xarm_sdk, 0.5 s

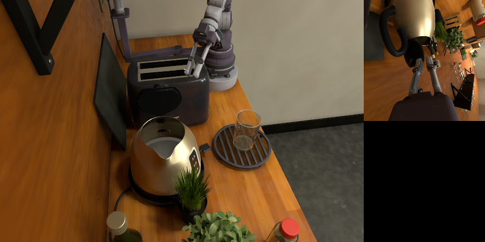R 328 -158 285, 68 -44 -58, 55 84 0, 9. Camera 859 -257 662, -69 9 -72, 14 99 -2
arm.set_servo_cartesian([327.5, -158.2, 285.5, 179.8, 54.7, 146.7])
arm.set_gripper_position(85)

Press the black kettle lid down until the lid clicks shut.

arm.set_servo_cartesian([330.0, -208.7, 274.8, 180.0, 55.0, 142.5])
arm.set_gripper_position(4)
